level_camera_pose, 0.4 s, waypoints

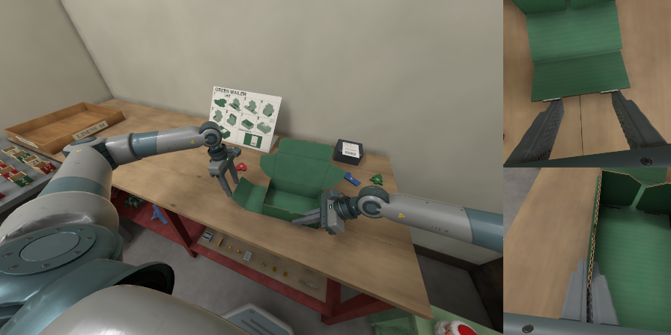R 169 574 322, -62 76 20, 30 -1 95, 3. L -78 553 465, 23 97 -8, -30 -1 -95, 66. Base. Head 26 43. Camera 594, 0 68 73, 100 0 0
R542644330438576520530499595003 L481638366523597492470499405066 B500500500 E500500

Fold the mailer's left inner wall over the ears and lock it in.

R542646330437576519529500596000 L484637366536593489471500404066
